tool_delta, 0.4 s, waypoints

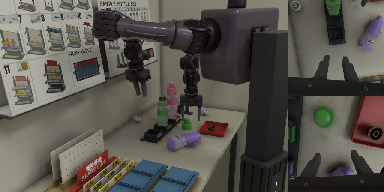R 222 544 1430, 0 100 -3, 99 -1 -15, 66. L -22 379 1340, 15 97 18, 77 0 -64, 28. Base. Camera 632, -1 28 96, 100 3 0

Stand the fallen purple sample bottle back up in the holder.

R451510508507471541500 L501500500 B500500500
